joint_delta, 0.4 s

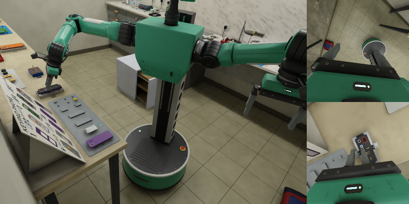R joints 111 93 -119 125 -118 77 -108, 457 -526 934, 31 -25 -92, -60 -80 2, 19. L joints 148 68 -131 95 111 -103 22, 512 496 1191, 0 0 -100, 0 -100 0, 110. Torso joints 618. Base. Camera 1050 346 1521, -75 -30 -58, -43 90 9

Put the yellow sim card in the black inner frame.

R476388522508617599871500 L501501500501500499500500 B500500500
